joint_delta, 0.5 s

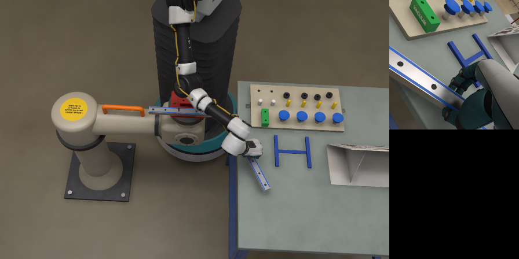R joints 28 35 69 65 -86 -68, 497 -413 903, 1 -1 -100, 54 84 -1, 24, tips 15 28 124, 23 67 125, 5 67 125, -10 43 56, -22 41 51. Torso joints 441. Base. Camera 678 -1194 2524, -24 41 -88, 84 54 2

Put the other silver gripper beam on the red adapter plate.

R352592737676333357485t504534484i498481493m500481492r500500500l500500500 B500500500
